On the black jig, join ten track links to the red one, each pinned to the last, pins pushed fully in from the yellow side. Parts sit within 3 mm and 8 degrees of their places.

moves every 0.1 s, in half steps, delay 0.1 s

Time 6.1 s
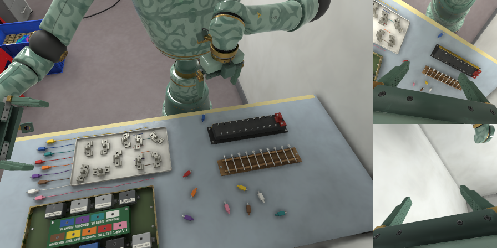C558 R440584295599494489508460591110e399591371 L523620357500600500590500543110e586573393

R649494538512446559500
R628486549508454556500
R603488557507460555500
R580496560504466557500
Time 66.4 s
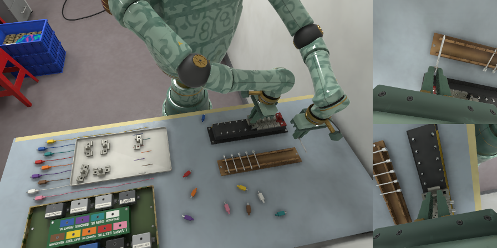C558 R566671364486599497480500598011e505596353 L605671342500600500401500483008e610613414

hold
hold
hold
R498508500
R498514501
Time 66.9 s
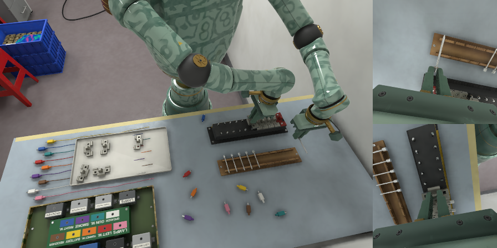C558 R566671364486599497480500598011e505597353 L605671342500600500401500483008e610613414

R498516501
R498514501
R500514500
R500512500
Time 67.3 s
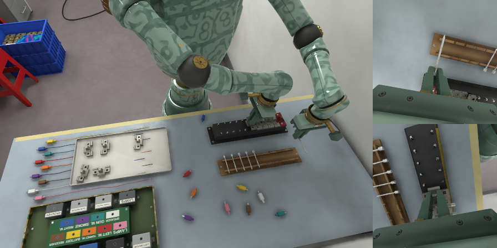C558 R566675364486599497480500598011e505599354 L605671342500600500401500483008e610613414

hold
hold
R498502501500500500523
hold
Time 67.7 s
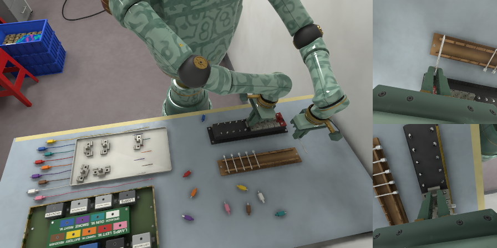C558 R566676364486599497480500598022e505599355 L605671342500600500401500483008e610613414

hold
hold
R498496500
R490478499
R476460498e474486464
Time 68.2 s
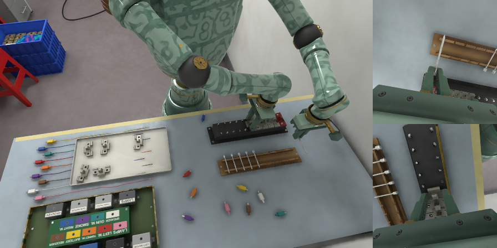C558 R566676364486599497480500598034e504598353 L605671342500600500401500483008e610613414

R438464492500508500500e443490442
R402478487500520502500e414498431 L495498503
R386490485501548502500 L481498516
R384498487501576502500 L466500535
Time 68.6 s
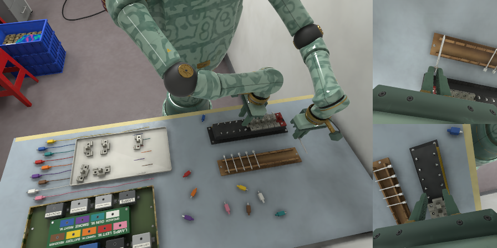C558 R550669362486599498491501600034e487598339 L604671343500600500402500483008e611614416

R390502493501592504500 L444500556
R394502494502598507500 L427502574
R399502493503598505500 L419502583
R401502491503596503500e373538505 L416502586
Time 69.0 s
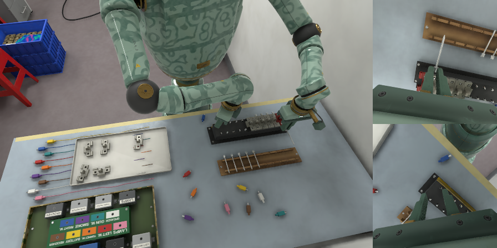C558 R527669359486599510557500582034e462605334 L591671356501600499401501483008e614618426

R401502491503596503500e367536518 L414502587
R401504491503596503500e366528530 L413502589e498522541
R404504490503596503500e366520540 L417506592500500502500
R404502488504596501500 L425512590
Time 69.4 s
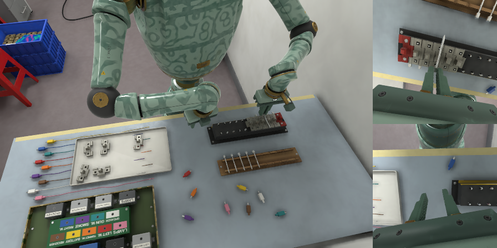C558 R506669357496598520597499523034e432611340 L572672375500600499401500483008e614622436

R404500488504596501500 L450524576
R405502486504596501500 L475536558
R407502484502596499500 L492538533
R405502484500596498500 L498532510
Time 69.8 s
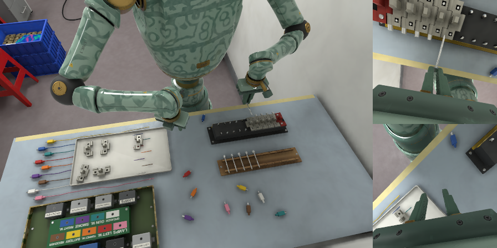C558 R485669353512597521587500451034e404607354 L563678390499600499402499483008e613626444

R403502484500596498500 L498518500
R402502481501594496500
R400512481501584496500
R405522482500568498500
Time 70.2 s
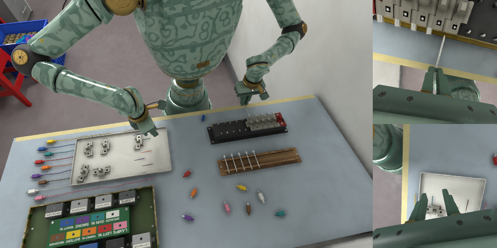C558 R464670349525596509534500406034e385586365 L563681390499600499401499483008e612627444

R435534488499540498500
R468540494499516498500
R490528499500504500500
hold
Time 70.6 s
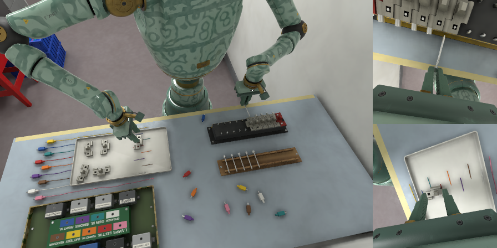C558 R452677347528596502508500400034e383579366 L563681390499600499402499483008e612627444

R500500502
hold
R500502500
R500516500500502500500
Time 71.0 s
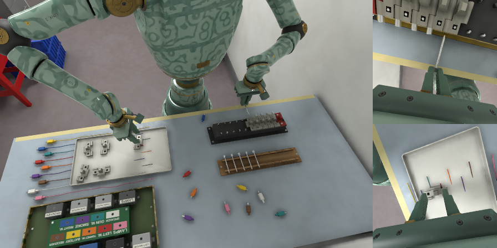C558 R452678347527596502508500400034e383581366 L563681390499600499401499483008e612627444

R500532500 L502500500
R502534500 L503500497
R502526500 L501500494
R500514500 L500498492
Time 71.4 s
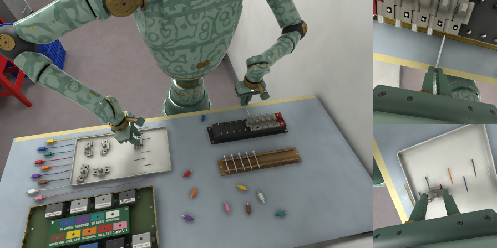C558 R452684347528596502507500400034e384588368 L563681390499600499402499483008e612627444

L502498492
hold
R500500502
L500500500
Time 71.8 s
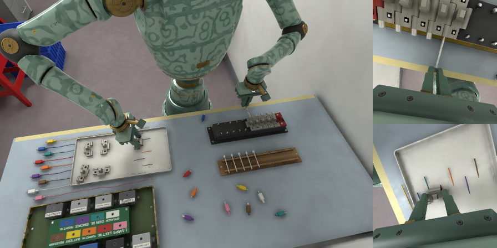C558 R452685347528596502507500400034e384588368 L564681388499600499401499483008e612627443

hold
R500498500500500500466 L500500498
L502500484
L506498468
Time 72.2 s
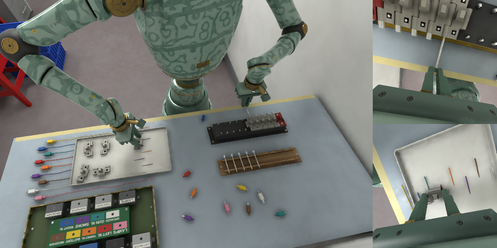C558 R452685347528596502507500400017e384588368 L564681388499600499401499483008e612627442

L506498460
R500500500 L507498458
L507498458
L508498461
